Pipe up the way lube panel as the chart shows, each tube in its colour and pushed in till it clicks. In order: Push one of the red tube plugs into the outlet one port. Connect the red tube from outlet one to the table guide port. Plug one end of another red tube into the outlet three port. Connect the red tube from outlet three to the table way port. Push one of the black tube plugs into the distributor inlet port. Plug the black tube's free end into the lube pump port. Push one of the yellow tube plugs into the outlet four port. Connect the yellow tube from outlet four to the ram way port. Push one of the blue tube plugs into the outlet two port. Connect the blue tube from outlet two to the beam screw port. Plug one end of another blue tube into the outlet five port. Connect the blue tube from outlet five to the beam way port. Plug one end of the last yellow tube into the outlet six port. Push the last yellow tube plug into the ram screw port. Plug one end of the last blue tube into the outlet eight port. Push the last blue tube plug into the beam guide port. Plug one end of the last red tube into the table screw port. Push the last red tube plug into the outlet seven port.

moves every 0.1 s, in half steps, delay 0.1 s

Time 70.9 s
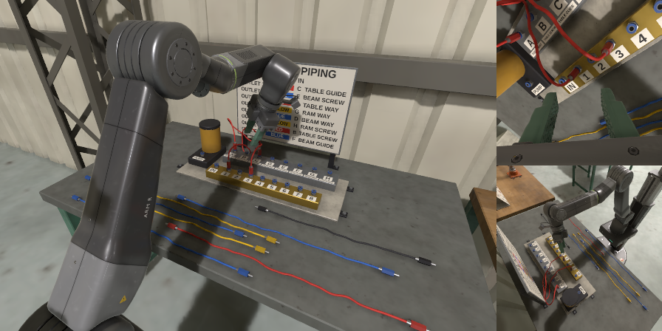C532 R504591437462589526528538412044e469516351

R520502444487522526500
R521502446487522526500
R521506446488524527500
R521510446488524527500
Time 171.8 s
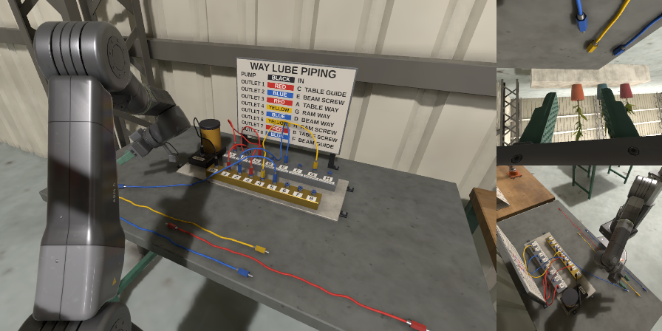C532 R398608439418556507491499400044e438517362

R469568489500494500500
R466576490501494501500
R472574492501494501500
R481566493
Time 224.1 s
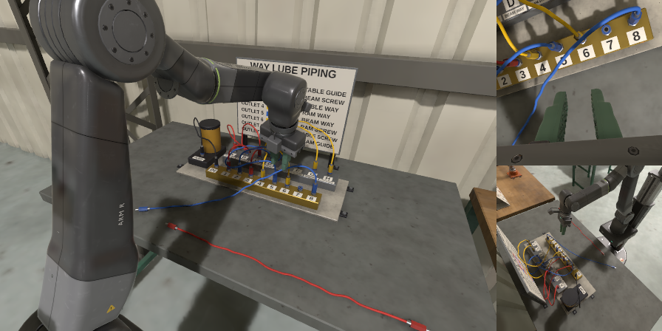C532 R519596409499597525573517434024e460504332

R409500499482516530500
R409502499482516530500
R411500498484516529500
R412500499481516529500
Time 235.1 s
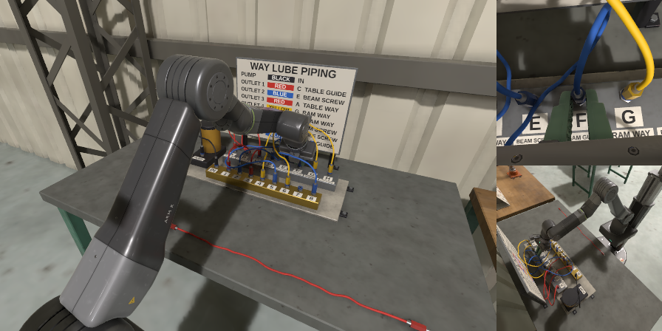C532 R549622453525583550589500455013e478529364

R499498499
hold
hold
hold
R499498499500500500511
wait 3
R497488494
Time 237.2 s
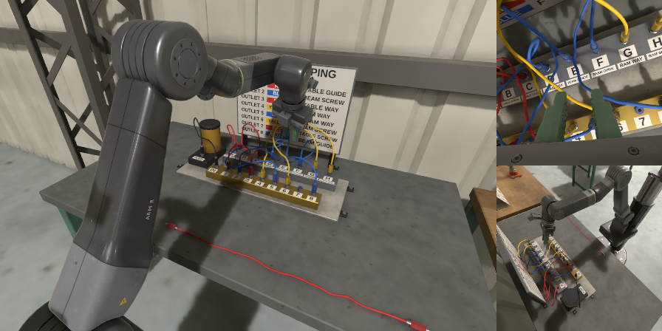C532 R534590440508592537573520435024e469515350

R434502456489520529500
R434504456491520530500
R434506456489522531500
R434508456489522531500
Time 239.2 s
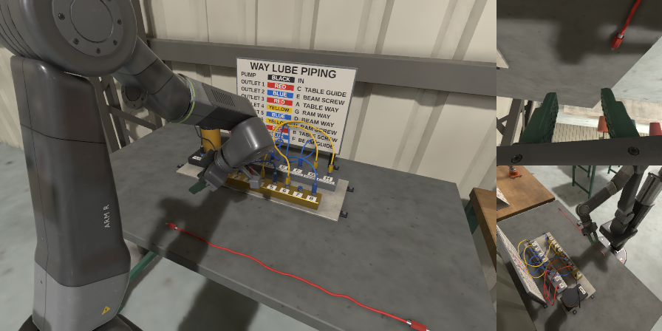C532 R464604395434569531471515405044e455501324

R450544466491518527500
R460548473493514521500
R473546479496508513500
R483534486499504504500
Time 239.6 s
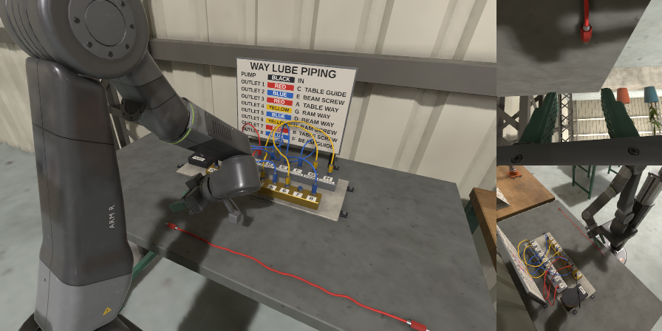C532 R453615387426557537455501411044e460503329

R491516495
R497504497
hold
hold
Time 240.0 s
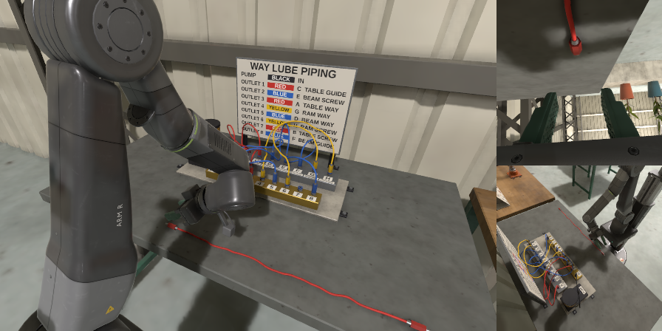C532 R451618386426556538454500411044e461504330

hold
hold
hold
R500500500
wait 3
R487520505500500500480
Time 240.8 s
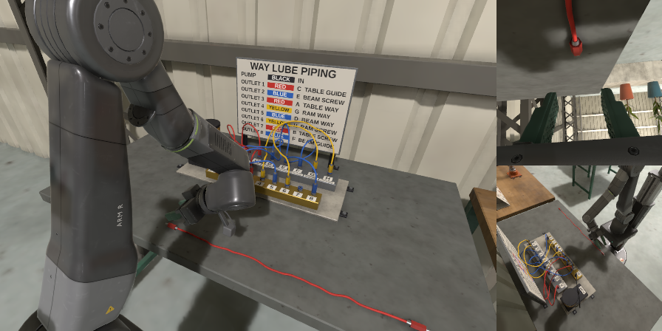C532 R451618386426556538454500411044e461504330

R476544511
R473558513
R479558510
R487548505
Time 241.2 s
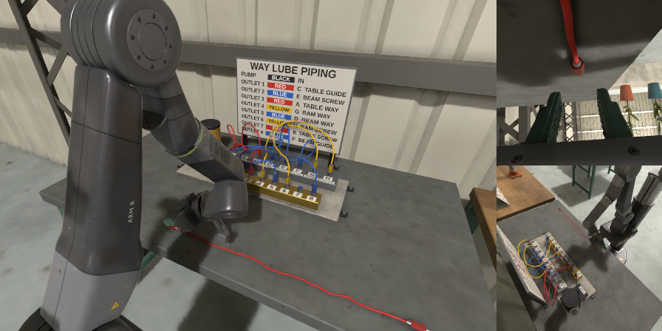C532 R446629389426556538455500411024e465509341

R494534500500500500500
R499518499
hold
hold
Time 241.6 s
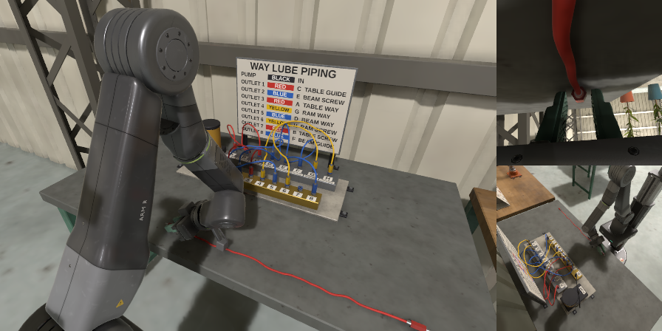C532 R446634389426556538455500411024e468512345

R499498499500500500476
hold
hold
hold
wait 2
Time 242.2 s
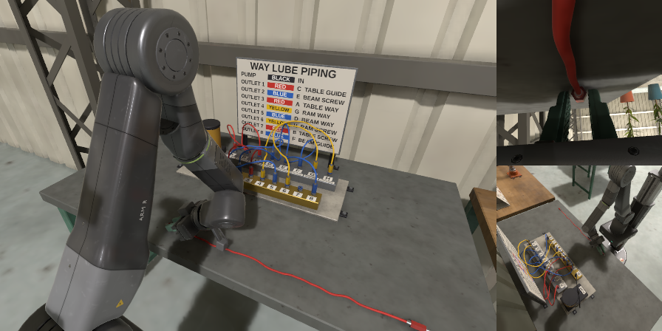C532 R446634389426556537455500411013e468512345

hold
hold
R504478504
R509454511501498499500
R509440517501494493500
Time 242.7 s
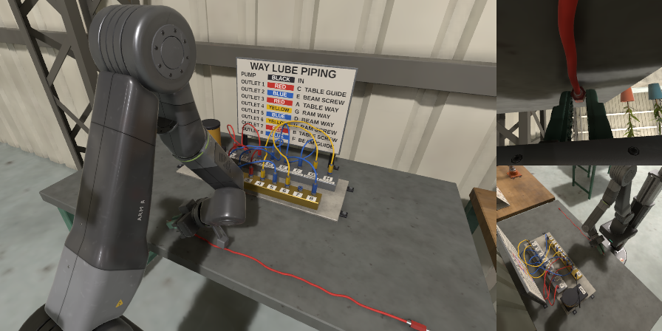C532 R447630390426556537455500411013e465509342

R510436518504490487500
R512432520508484480500
R512432522509480473500
R515436528511480471500
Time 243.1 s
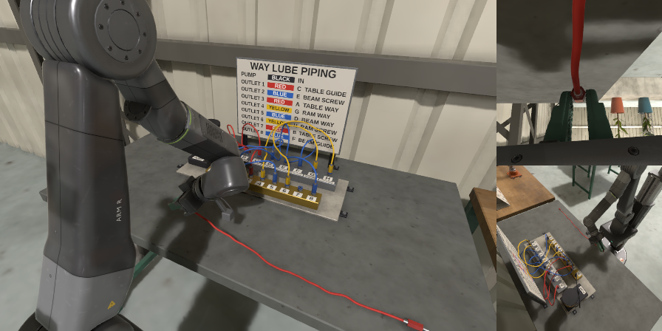C532 R449615395431565532466510406013e455503330

R519442532511478471500
R522446538509478473500
R524450542508478472500
R528458546511478471500
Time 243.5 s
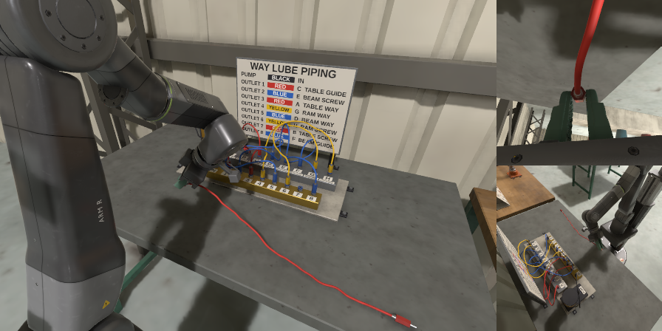C532 R454603403442577526486522403013e449500325

R530466550511480471500
R532474553511480471500
R533478556511478471500
R534484557511478471500
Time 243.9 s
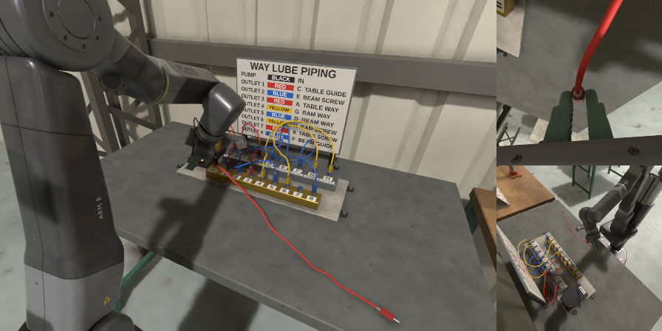C532 R460598413453585524504529405013e448501327

R535490559509480470500
R537490557509480470500
R534492557511478471500
R535492556511478471500
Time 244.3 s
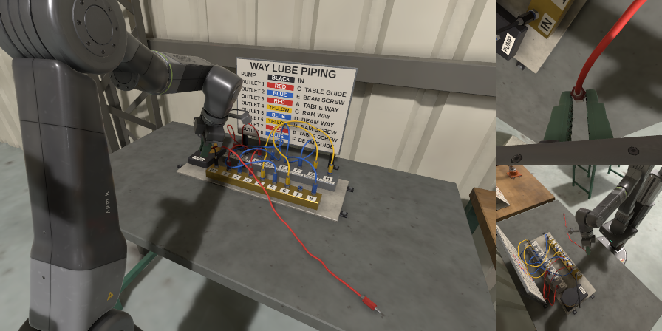C532 R468595426469592524526532409013e449503335

R534492557511478471500
R534490557511478471500
R537490557511480471500
R535492556511480471500
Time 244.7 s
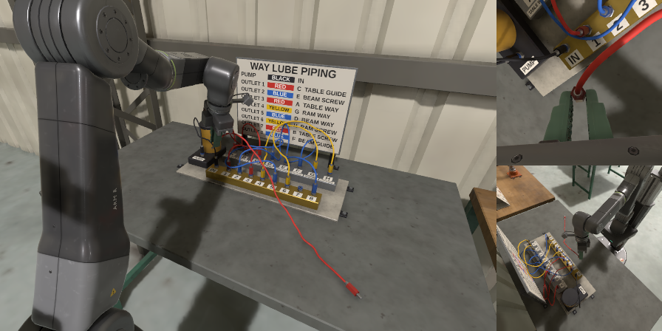C532 R477594441487595527550530419013e449507344

R535492556512478470500
R535492556512478470500
R535492556511478471500
R537492557511480471500
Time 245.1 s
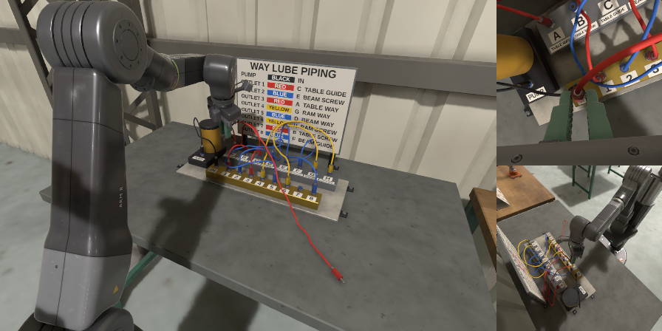C532 R484592452501595533567524429013e449510350

R537494557511480471500
R535500556509478470500
R534510554511478469500
R534522551511480471500
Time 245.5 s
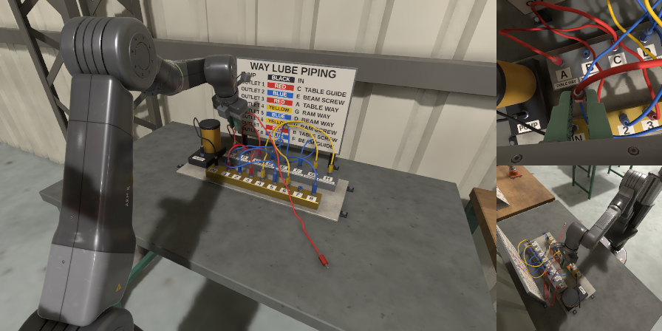C532 R493593466517590541583510445013e450516359

R531532546511480474500
R526546539508486480500
R519556529505492489500
R513568518503496494500
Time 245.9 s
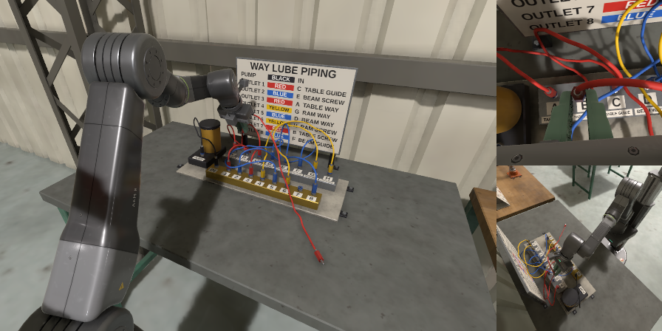C532 R498603476525584548589500455013e451522367

R510570510
R506560506
R503542500
R501520499
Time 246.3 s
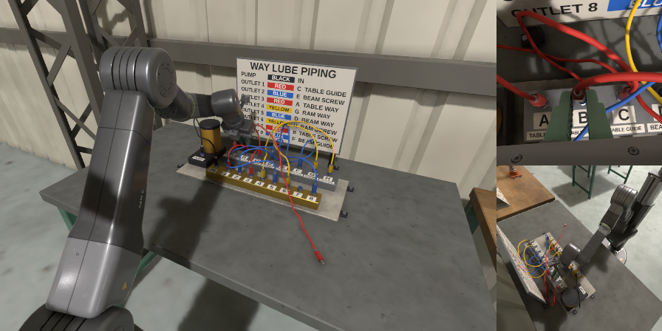C532 R500615478525584549589499455013e453527371

hold
hold
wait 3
R501496496
hold
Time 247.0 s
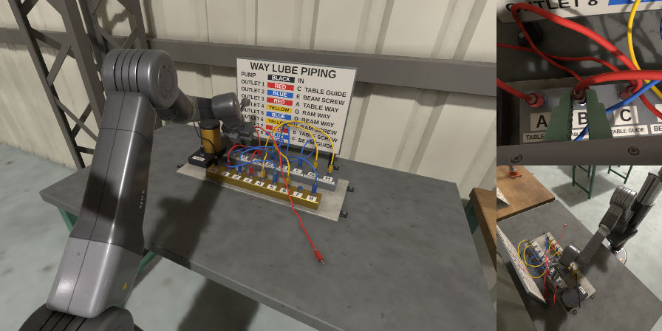C532 R500617478525584549589499455013e453528372

hold
hold
R500500497
R503504497
R504508496
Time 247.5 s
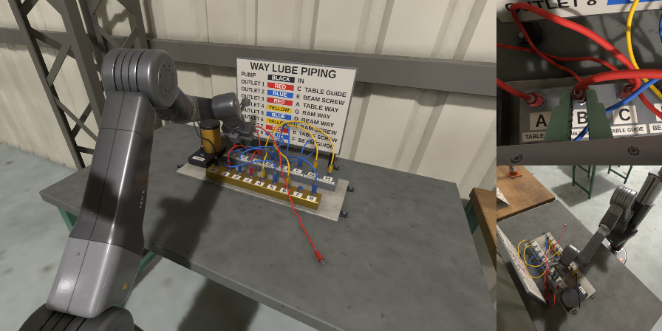C532 R500617477525584549589499455013e453527372

R503510497
R500510497
R500510497
R500508497
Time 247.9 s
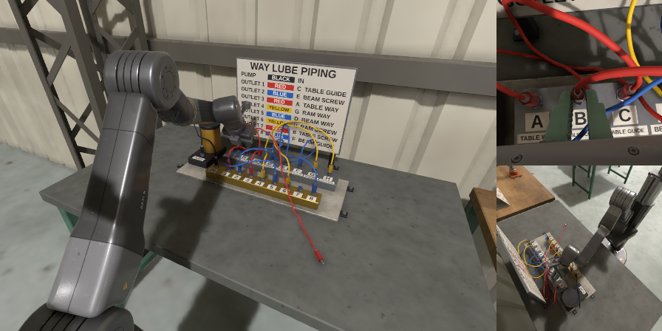C532 R501619477525584549589499455013e454528373

R500510497
R500512497
R500516497
R500518497
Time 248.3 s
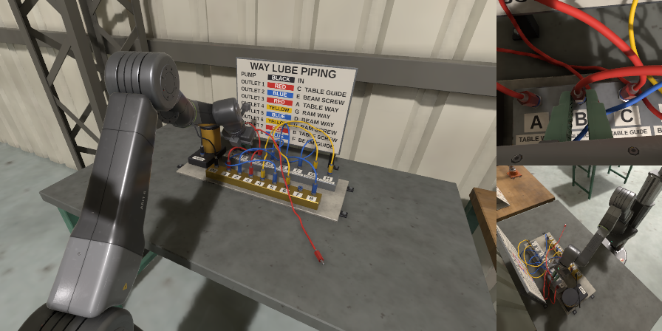C532 R501621477525583549589499455013e454529373

R500520497
R500524497
R500526497
R500524497
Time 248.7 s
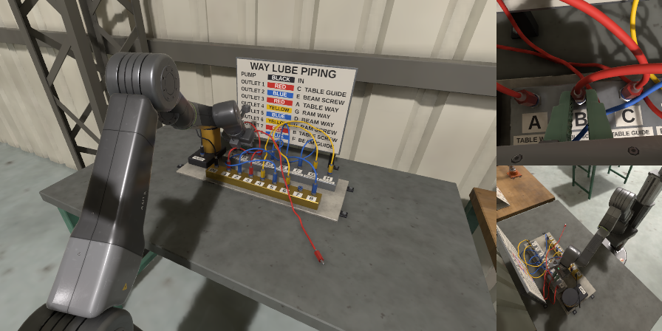C532 R501622477526583550589499455013e454529374

R500528497
R500534497
R500500500499500501500
R501500499496500502500
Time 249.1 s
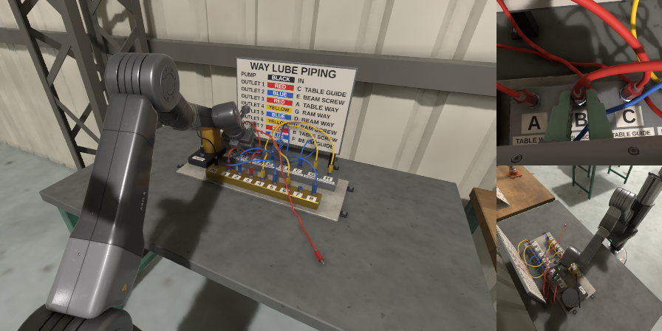C532 R501622477526582551589500455013e454529374

hold
hold
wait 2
R500496497499500501500
R500494497
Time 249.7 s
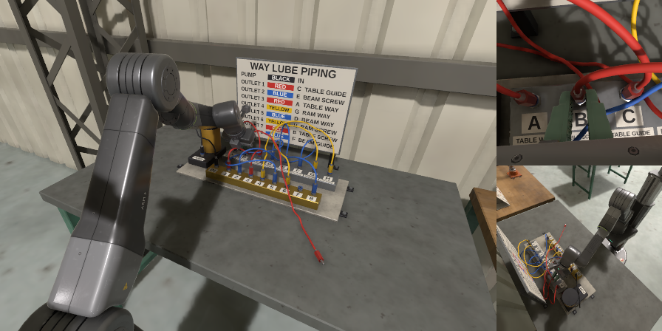C532 R501622477525583550589499455013e454529374

R501492496
hold
hold
R500496497
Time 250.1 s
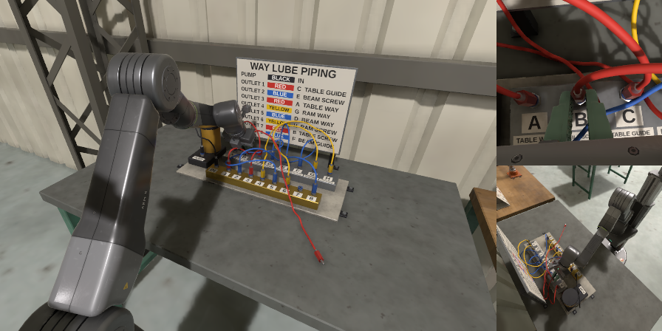C532 R501622477525584549589500455013e454529374

hold
hold
hold
R500498497
hold
hold
hold
R500498497500500500511
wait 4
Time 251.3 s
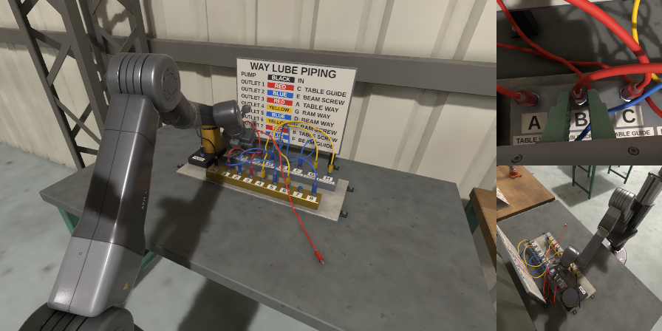C532 R501622477525584549589500455024e454529374

hold
R498492496
R494470486
R489442476
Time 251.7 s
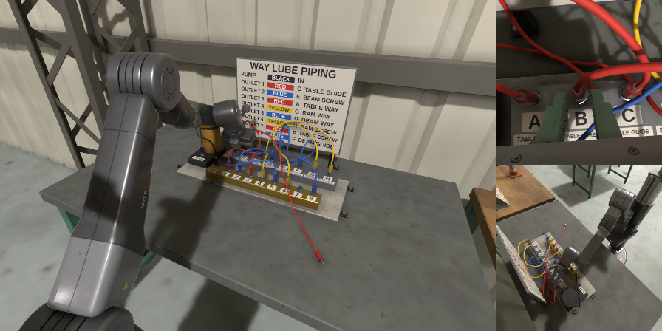C532 R500620476525584549589500455024e453528372

R489418476
R494406483
R497402489
R497402489
